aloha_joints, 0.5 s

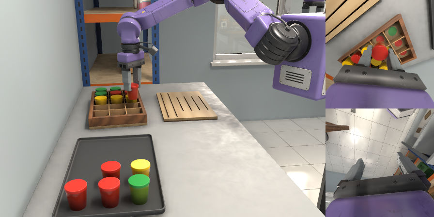R joints 169 -20 -41 109 50 -91 -19, 383 -398 301, 0 0 -100, 0 100 0, 94. L joints 127 -3 -57 93 71 -76 -24, 444 536 119, 0 0 -100, -39 92 0, 44. Torso joints 675. Base. Camera -525 1014 425, 79 -50 -35, -53 -85 -1
[2.224, -0.060, -1.001, 1.622, 1.237, -1.329, -0.422, 0.47, 2.954, -0.343, -0.724, 1.907, 0.866, -1.596, -0.329, 1.00, 0.675, 0.000, 0.000, 0.000]

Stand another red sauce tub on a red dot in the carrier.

[2.139, -0.029, -0.956, 1.632, 1.276, -1.221, -0.500, 0.44, 2.954, -0.342, -0.724, 1.908, 0.865, -1.595, -0.331, 1.00, 0.675, 0.000, 0.000, 0.000]
